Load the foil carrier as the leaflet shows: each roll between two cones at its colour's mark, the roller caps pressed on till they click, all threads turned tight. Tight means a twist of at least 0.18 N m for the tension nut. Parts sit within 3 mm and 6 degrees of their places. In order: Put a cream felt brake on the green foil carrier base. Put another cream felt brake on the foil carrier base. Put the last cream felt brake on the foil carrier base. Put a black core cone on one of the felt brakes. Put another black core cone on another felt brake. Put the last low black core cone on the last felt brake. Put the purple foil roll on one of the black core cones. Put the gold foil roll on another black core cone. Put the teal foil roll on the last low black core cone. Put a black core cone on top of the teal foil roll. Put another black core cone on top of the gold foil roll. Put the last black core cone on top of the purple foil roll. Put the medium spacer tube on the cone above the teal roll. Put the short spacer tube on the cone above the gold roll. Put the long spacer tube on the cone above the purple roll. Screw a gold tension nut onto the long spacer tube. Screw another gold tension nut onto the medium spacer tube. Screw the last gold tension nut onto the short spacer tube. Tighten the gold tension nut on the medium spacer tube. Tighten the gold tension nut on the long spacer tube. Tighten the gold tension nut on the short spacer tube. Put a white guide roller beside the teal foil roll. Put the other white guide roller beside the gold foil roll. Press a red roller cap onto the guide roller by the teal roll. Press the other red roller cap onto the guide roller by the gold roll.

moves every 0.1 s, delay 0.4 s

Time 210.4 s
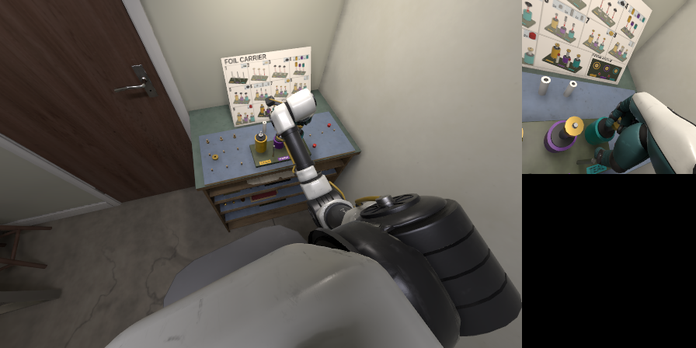C559 R533631387500600500534500594023t515519624i516570625m506544574r490540566l479539560e546619295

R508499503
R503498507i498497499
R501496509i499496500
R501496506i500496500
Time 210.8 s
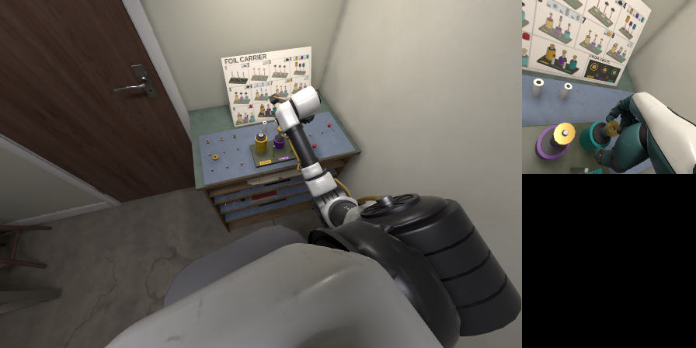C559 R537630389500600500533500594028t515519624i517580626m506544574r490540566l479539560e550618296

R500497503
Ri501498500
hold
hold
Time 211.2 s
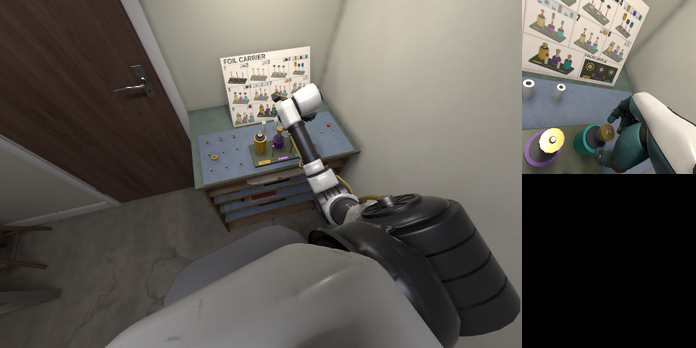C559 R538630392500600500534500594027t515518624i514578626m506544574r490540566l479539560e550616298

R500498498
R500496499
R498491499500499500500
R495483498500497500500
R488479496500492500500
R480479494500486500500
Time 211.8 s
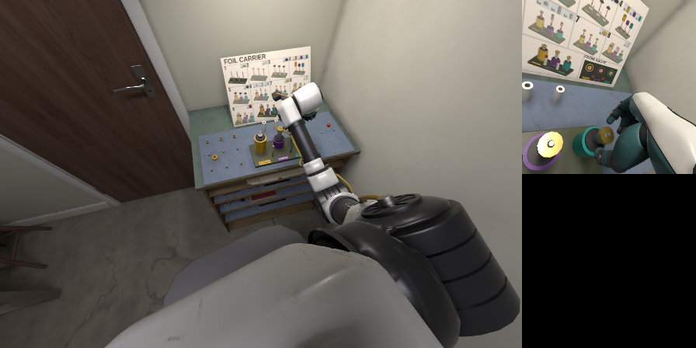C559 R539630392500600500534500594026t515518624i515575626m506544574r490540566l479539560e550616299

R473483492500482500500
R469488492500480500500
R467492492500480500500
R466495492500480500500
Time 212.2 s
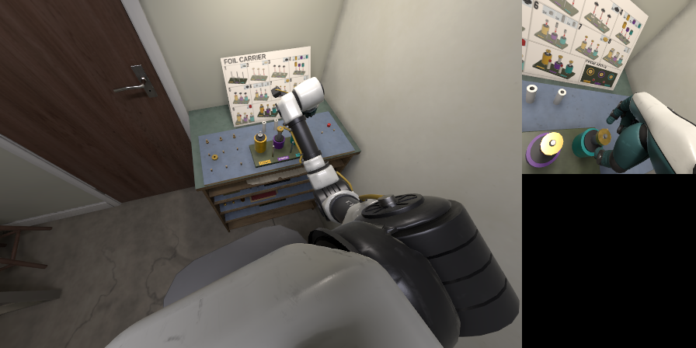C559 R537625392500600500529500596026t515518624i515575626m506544574r490540566l479539560e550615301

R467497491500481501500
R467498491500481501500
R467499491500481500500
R466500491500480500500
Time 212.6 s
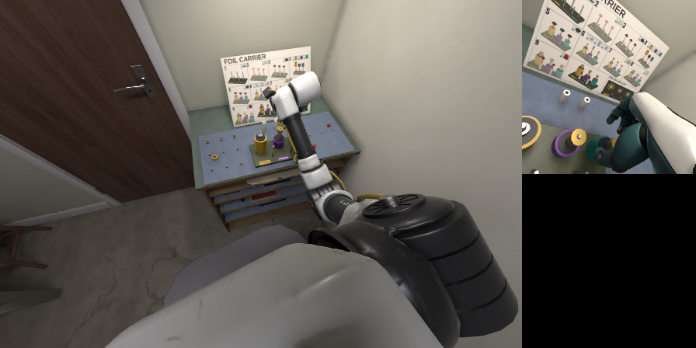C559 R525620389500600500502500600026t515518624i515575626m506544574r490540566l479539560e544615301

R467501491500480500500
R467502491500480501500
R467503491500480501500
R467503491500481500500
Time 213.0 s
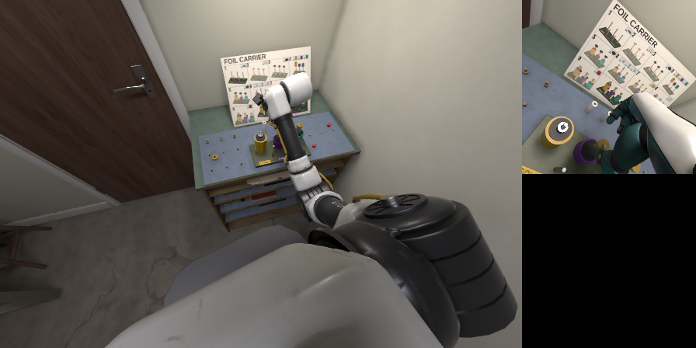C559 R511620386500600500475500597026t515518624i515575626m506544574r490540566l479539560e536616300

R467504491500481500500
R468504492500481500500
R468505492500480500500
R467505491501480501500
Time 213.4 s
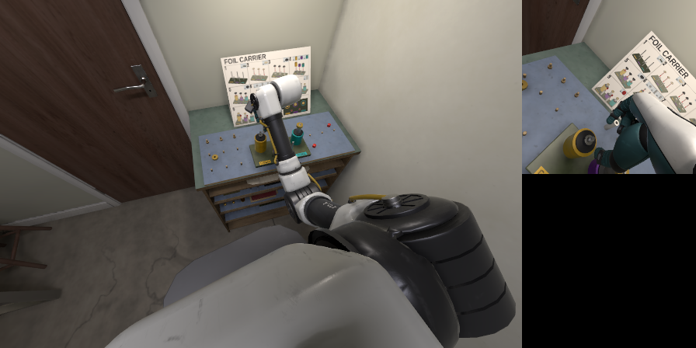C559 R498622383500600500448500586026t515518624i515575626m506544574r490540566l479539560e528616299

R468507491500481501500
R468507491500481500500
R468507491500480500500
R468509491500480500500
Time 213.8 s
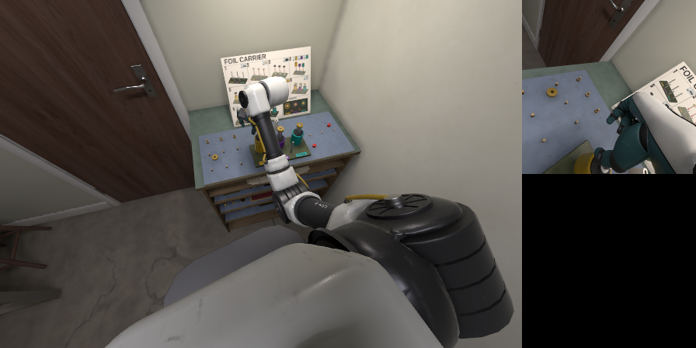C559 R485624380501600500427501568026t515518624i515575626m506544574r490540566l479539560e520615299

R470511492500481500500
R470512492500481501500
R471513492501481501500
R472515492500480500500
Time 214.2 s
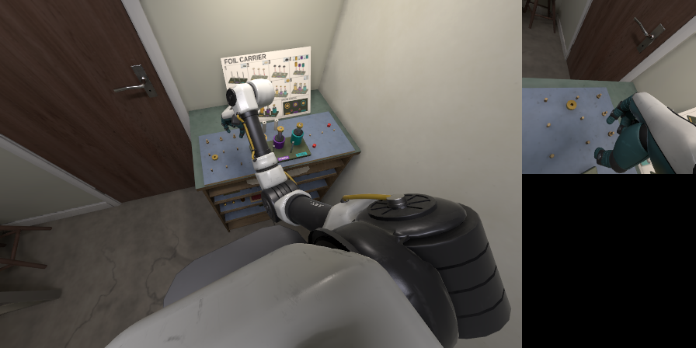C559 R471628377500600500410500545026t515518624i515575626m506544574r490540566l479539560e512612300

R474519493500480500500
R477522493500480501500
R483525495501481501500
R488528496501481500500
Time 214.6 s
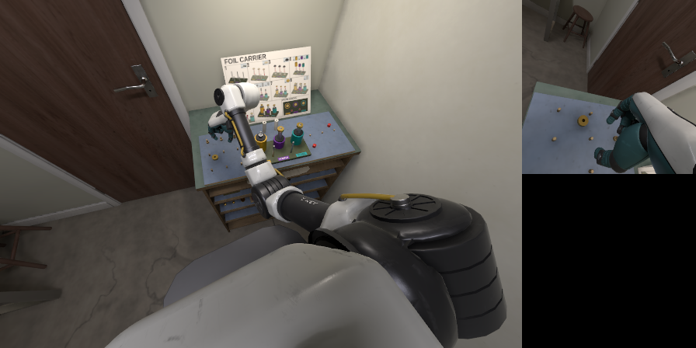C559 R459633374500600500402500518026t515518624i515575626m506544574r490540566l479539560e506608301

R493526497500485500500
R497520498500491500500
R500512499
R500504499501499500500
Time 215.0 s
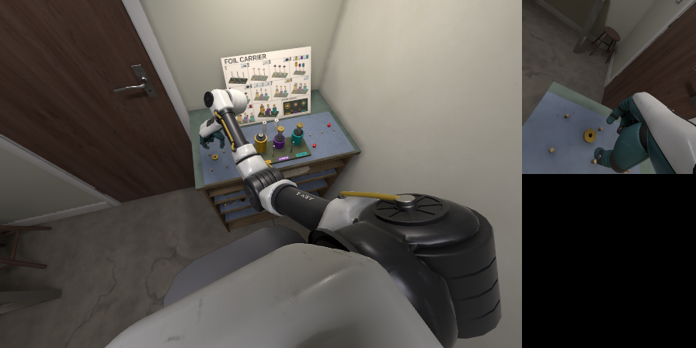C559 R450643372500600500401500490026t515518624i515575626m506544574r490540566l479539560e501603305

R500499499
R500498498500500500500
hold
R499503498
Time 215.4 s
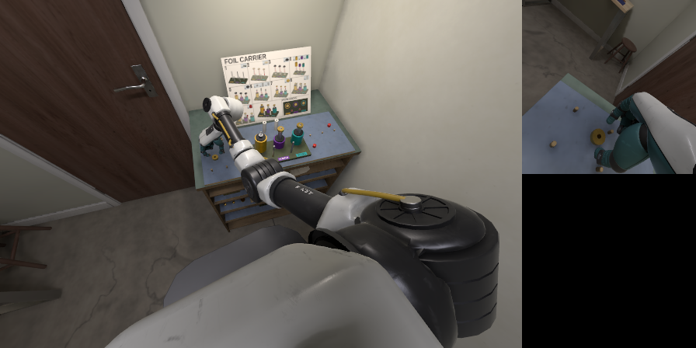C559 R448652371500600500403500475026t515518624i515575626m506544574r490540566l479539560e500599308

R498509498
R498512497
R499509498
R500505498
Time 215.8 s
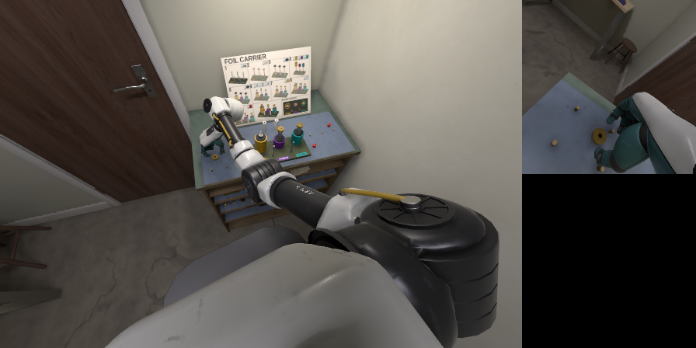C559 R448653371500600500403500474026t515518624i515575626m506544574r490540566l479539560e500600308

R500501499
hold
hold
Rt500501500i500498500
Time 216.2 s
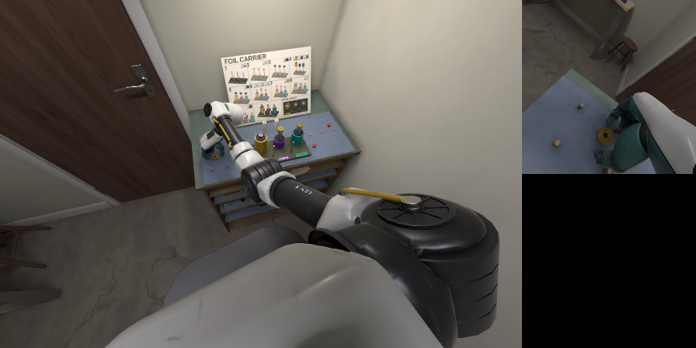C559 R448657371500600500403500474026t515518624i515575626m506544574r490540566l479539560e500599308

Rt500512500i500488500
Ri500488500
Rt500505500i500494500
Rt500504499i500495499m500500499r500500499l500500499
Rt501508498i501491497m500500497r500500497l500500497
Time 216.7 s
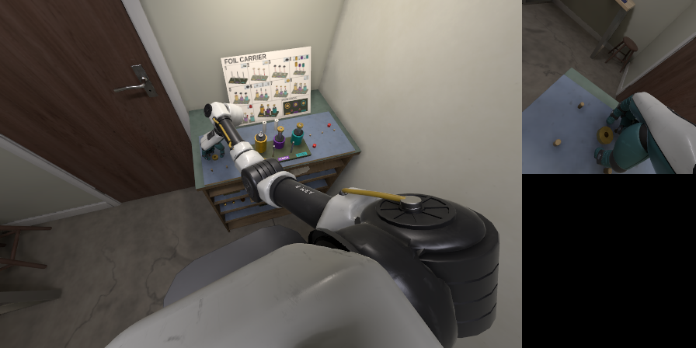C559 R448658371500600500403500474025t515519624i515574626m506544574r490540566l479539560e500599308

Rt501511497i501489496l501500497
Rm500500497r500500497
Rt501512497i502489497m500500497r500500497l501501497
Rm500500497
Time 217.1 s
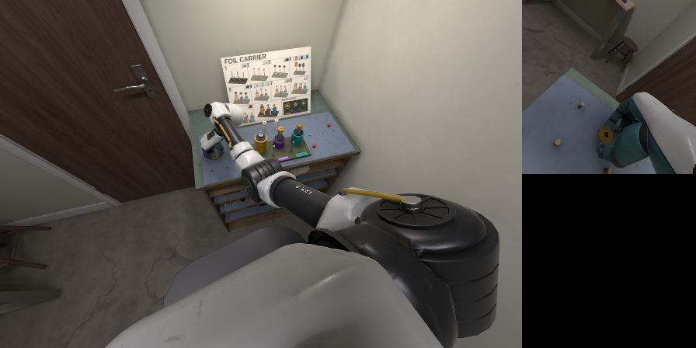C559 R448658371500600500403500474012t515527624i515566626m506544573r490540565l479539559e500599308

Rm500500497r500500497
Rm500500497r500500497l500500498
R503492499500501500500
R508483500500503500500i501489497m500500497r500501498l500500498
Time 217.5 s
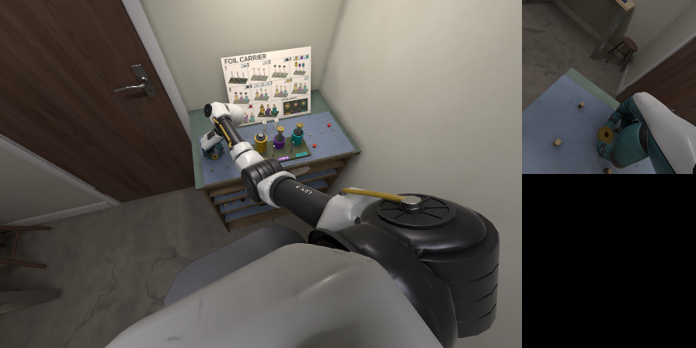C559 R448658371500600500403500474011t515528624i516565625m506544569r490540561l479540555e500599308

R517474502500508500500
R526468504500515500500
R533467506500518500500m500501498r499501499l500501499
R536467507500519500500
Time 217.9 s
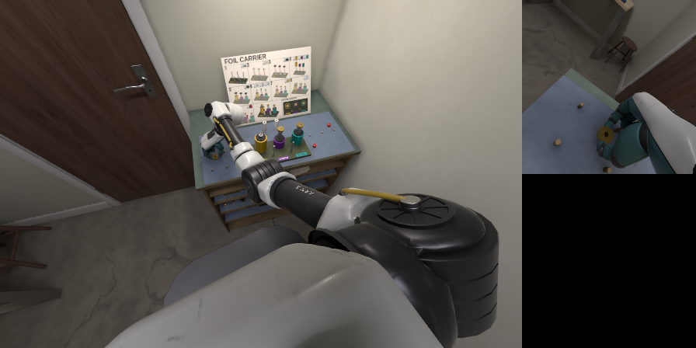C559 R449656371500600500403500475011t515528624i516565625m506544566r490540558l479540553e501600308

R536469507500519500500
R537470507500520500500r500501499l500501499
R538471507499520499500
R538471507499519499500
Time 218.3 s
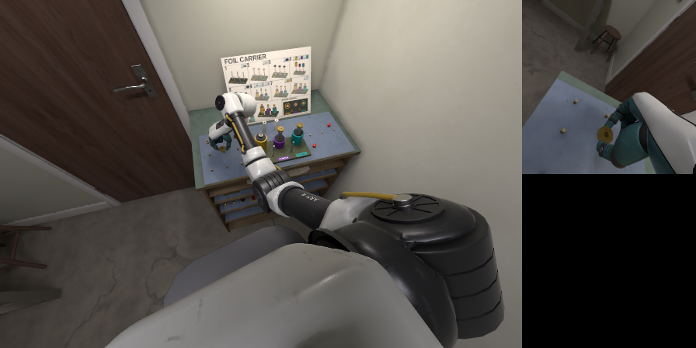C559 R460644374500600500400500496011t515528624i515565625m506545563r490541557l479541552e507607304

R538472507500519500500
R539474507500519500500
R539478507500519500500
R537483507500517500500
